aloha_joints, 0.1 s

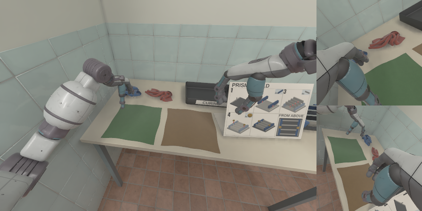R joints 150 71 -109 133 94 -58 24, 548 -196 331, -1 1 -100, 77 64 0, 41, tips 21 27 153, 30 88 154, 6 89 154. L joints 64 37 -22 106 42 -88 28, 778 247 150, -2 -12 -99, -100 8 1, 119, tips 22 14 152, 30 -130 154, 6 -130 154. Torso joints 460. Base. Head 6 40. Camera 211 8 588, 76 7 -64, 10 -100 0
[1.117, 0.647, -0.393, 1.851, 0.739, -1.544, 0.487, 1.00, 0.022, 0.014, 0.152, 0.030, -0.130, 0.154, 0.006, -0.130, 0.154, 2.616, 1.242, -1.905, 2.319, 1.637, -1.019, 0.420, 0.35, 0.021, 0.027, 0.153, 0.030, 0.088, 0.154, 0.006, 0.089, 0.154, 0.460, 0.000, 0.000, 0.000, 0.098, 0.699]

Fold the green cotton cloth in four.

[1.049, 0.672, -0.362, 1.862, 0.702, -1.517, 0.446, 1.00, 0.022, 0.014, 0.152, 0.030, -0.130, 0.154, 0.006, -0.130, 0.154, 2.616, 1.241, -1.905, 2.318, 1.637, -1.020, 0.420, 0.34, 0.021, 0.027, 0.153, 0.030, 0.088, 0.154, 0.006, 0.089, 0.154, 0.460, 0.000, 0.000, 0.000, 0.098, 0.700]
